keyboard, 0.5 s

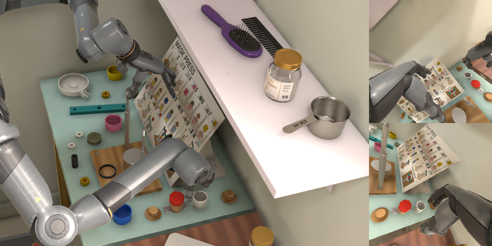R 122 1208 1028, -1 100 -1, 42 1 91, 56, tips 17 11 124, 27 83 125, 6 83 124, -13 40 67. L -16 1009 1198, 0 100 0, -95 0 -32, 96, tips 17 13 122, 29 -106 123, 6 -107 125, -18 -107 121. Base. Camera 1350, 5 68 73, 100 -8 0

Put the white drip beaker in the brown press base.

R> d24 f71 w57 q12
